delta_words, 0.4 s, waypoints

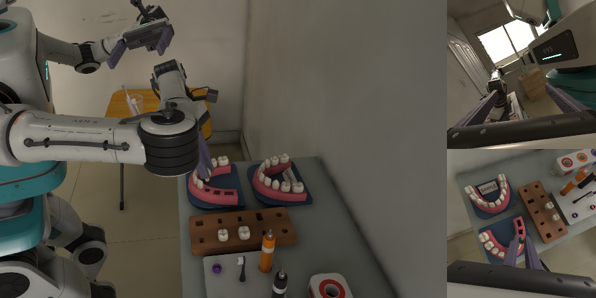R -32 588 692, 31 94 -14, -41 0 -91, 16. L -218 360 869, -6 7 -100, -95 31 8, 128. Base. Camera 690, 1 60 80, 100 -2 0

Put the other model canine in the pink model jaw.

R right 1 down 26 cw 1 close 16 B500500500
